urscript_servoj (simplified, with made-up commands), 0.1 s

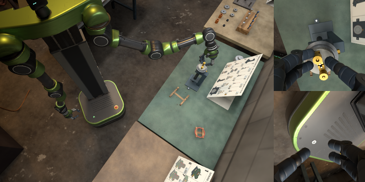R joints 101 -5 30 40 -41 95, 100 -253 403, -4 54 -84, -72 57 40, 29, tips 0 -24 145, 12 23 147, -12 23 146. L joints 70 54 61 33 -89 133, 380 851 1024, 2 0 -100, 97 25 2, 17, tips 0 18 145, 12 -16 146, -12 -17 146. Torso joints 580. Base. Camera 788 141 2042, -37 15 -92, 41 91 -2
right: servoj([1.7689, -0.0911, 0.5297, 0.6919, -0.7085, 1.6634])
right: rq_move(196)
right: set_thumb([0.000, -0.024, 0.145])
right: set_index([0.012, 0.023, 0.147])
right: set_middle([-0.012, 0.023, 0.146])
left: servoj([1.2152, 0.9466, 1.0732, 0.5701, -1.5615, 2.3159])
left: rq_move(220)
left: set_thumb([0.000, 0.018, 0.145])
left: set_index([0.012, -0.016, 0.146])
left: set_middle([-0.012, -0.017, 0.146])
set_torso([0.580])
set_base([0.000, 0.000, 0.0000])

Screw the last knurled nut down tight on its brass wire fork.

right: rq_move(197)
right: set_index([0.012, 0.023, 0.146])
left: servoj([1.1747, 0.8870, 1.1938, 0.2901, -1.4224, 2.7611])
left: rq_move(229)
left: set_thumb([0.000, 0.015, 0.145])
left: set_index([0.012, -0.012, 0.146])
left: set_middle([-0.012, -0.013, 0.146])
